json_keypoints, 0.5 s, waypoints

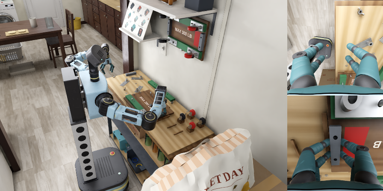R 477 -161 50, 0 3 -100, -16 99 3, 16, tips 19 -16 130, 19 17 131, -19 16 131, -19 -16 130. L 232 450 160, 0 -1 -100, 99 14 0, 56, tips 19 36 131, 19 -36 131, -19 -36 131, -19 36 131. Base. Camera -127 -1345 1129, 31 77 -57, 93 -37 1
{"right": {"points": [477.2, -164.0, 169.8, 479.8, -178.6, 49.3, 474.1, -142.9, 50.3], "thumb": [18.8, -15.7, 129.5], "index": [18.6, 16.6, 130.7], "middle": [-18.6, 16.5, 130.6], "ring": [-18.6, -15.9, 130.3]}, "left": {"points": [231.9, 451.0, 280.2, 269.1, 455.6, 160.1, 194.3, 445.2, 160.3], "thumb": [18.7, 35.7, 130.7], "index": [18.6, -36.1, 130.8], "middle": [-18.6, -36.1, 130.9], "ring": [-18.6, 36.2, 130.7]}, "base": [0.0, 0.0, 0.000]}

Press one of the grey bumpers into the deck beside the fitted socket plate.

{"right": {"points": [477.0, -164.0, 171.5, 478.4, -171.5, 51.2, 475.0, -150.2, 51.8], "thumb": [18.7, 21.2, 102.6], "index": [18.6, -34.5, 80.6], "middle": [-18.6, -34.6, 80.5], "ring": [-18.6, 34.0, 80.3]}, "left": {"points": [246.1, 456.4, 277.0, 279.6, 457.8, 156.8, 211.6, 453.7, 157.1], "thumb": [18.7, 29.7, 130.8], "index": [18.6, -30.1, 130.8], "middle": [-18.6, -30.1, 130.9], "ring": [-18.6, 30.2, 130.7]}}
